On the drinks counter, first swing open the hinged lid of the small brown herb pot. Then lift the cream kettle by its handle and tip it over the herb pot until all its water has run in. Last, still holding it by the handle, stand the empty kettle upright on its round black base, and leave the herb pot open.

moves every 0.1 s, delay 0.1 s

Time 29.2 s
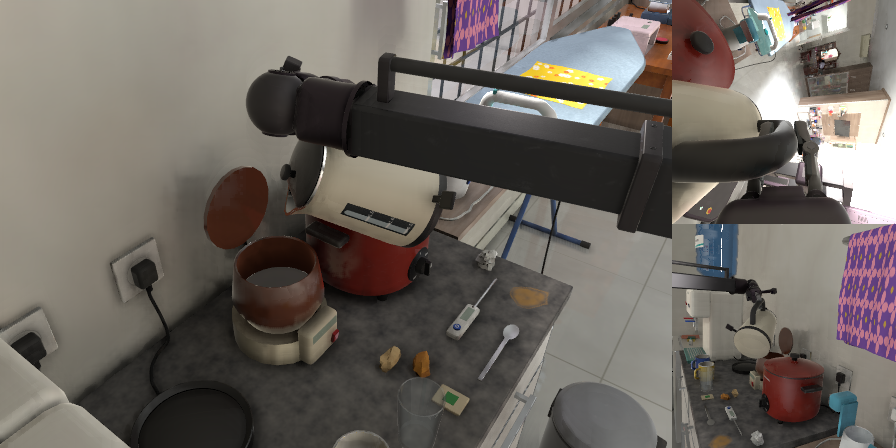C537 R516586437566532568536407508023e506570393

R500497499502500498500e498508499
R500497499502500498500e499507499
Re499504499
hold
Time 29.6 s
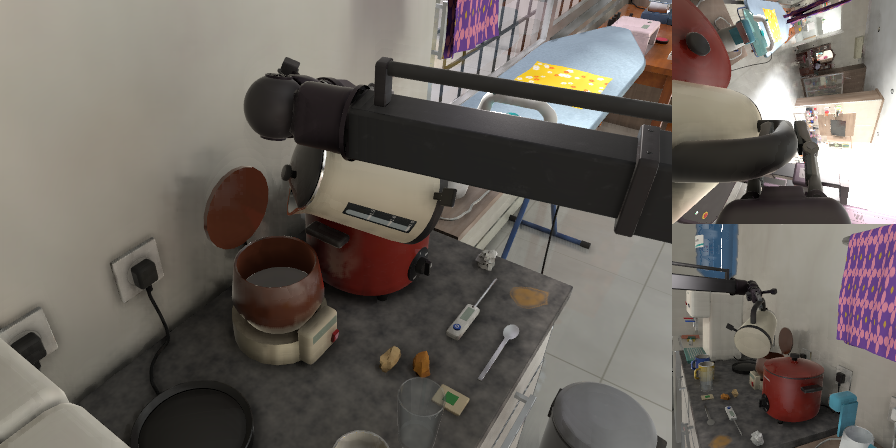C537 R515586437567529568534406506023e506572392

R501498499501500499500
hold
hold
R499494500501499497500
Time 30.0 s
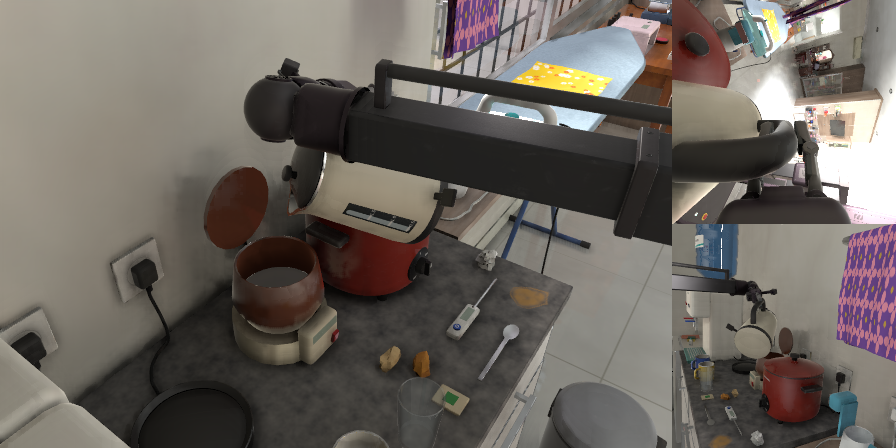C537 R515586437567529568534406506023e506572392

R497491501502499495500
R495490502502499494500
R494490503502499494500
R495489503502498494500
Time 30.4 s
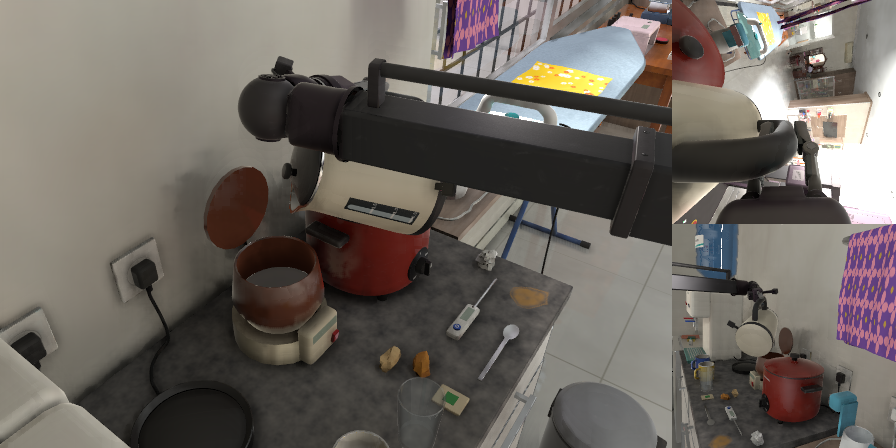C537 R513583439568522570527404504023e503572393

R496489503502498494500
R496488504502499493500
R496489504502499493500
R497491503502499495500
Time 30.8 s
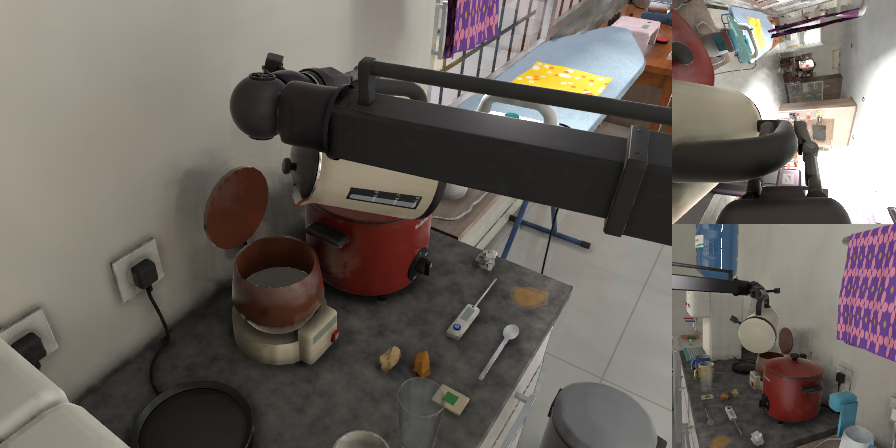C537 R511580441568515572519402503023e501572394

R499492501502500496500
R499493501502500496500
R499493501501500496500
R500493501501500496500
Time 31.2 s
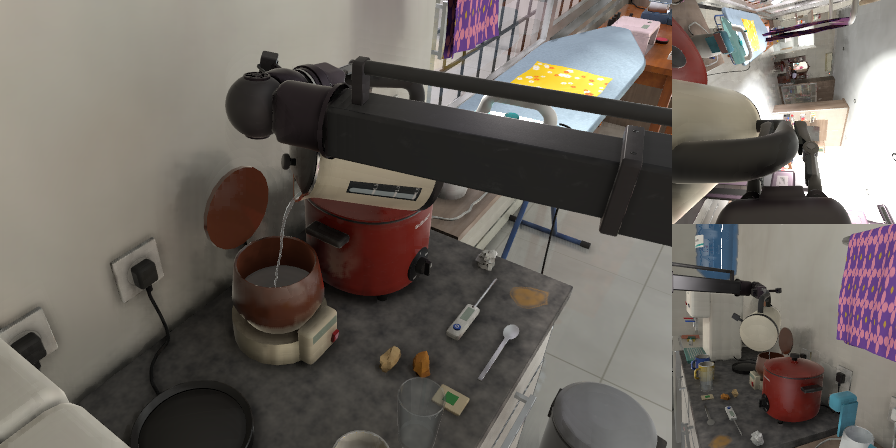C537 R510578442568512572515401502023e500572395

R500493501502500496500
R500493501502500496500
R500493501501500496500
R499492500501500496500
